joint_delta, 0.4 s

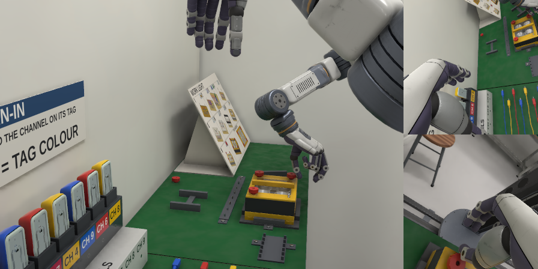R joints 50 61 -82 112 91 -96 -128, 296 -293 90, -1 -1 -100, -100 1 1, 29, tips 14 28 123, 24 72 125, 6 71 126, -10 40 66, -22 39 59. L joints 77 68 -41 111 112 -91 -17, 440 270 479, 0 0 -100, -42 91 0, 96, tips 15 12 123, 21 -106 124, 4 -106 125, -13 -107 122, -28 -104 102. Torso joints 761. Base. Camera 307 1038 538, 20 -95 -25, -98 -22 2

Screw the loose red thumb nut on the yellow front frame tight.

R506481503483503493502511t499489501i500500500m500500500l500500500 L501498499498499499500500 B500500500
